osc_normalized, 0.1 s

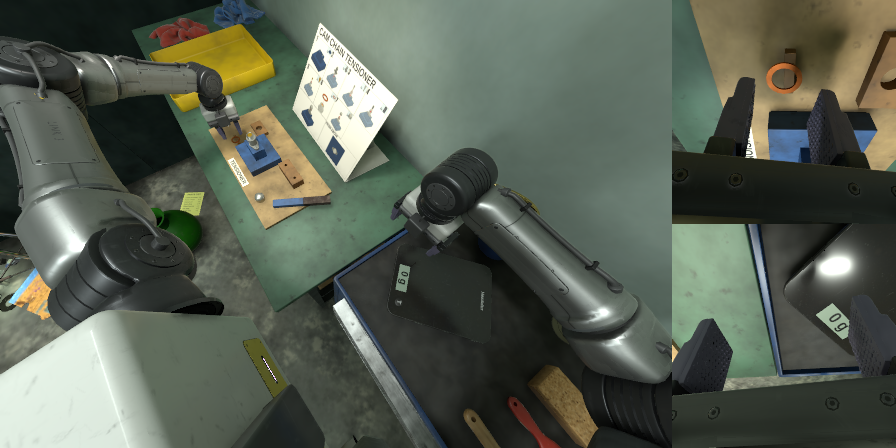R 442 78 200, 0 0 -100, 0 -100 0, 94. L 294 739 64, 0 -1 -100, 97 -26 0, 44. Base. Camera 197 46 638, 25 31 -92, 78 -63 0

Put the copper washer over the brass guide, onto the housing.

[0.000, 0.000, 0.000, 0.000, 0.000, 0.000, -1.00, -0.001, 0.003, -0.003, 0.000, 0.000, 0.000, 0.06, 0.000, 0.000, 0.000]
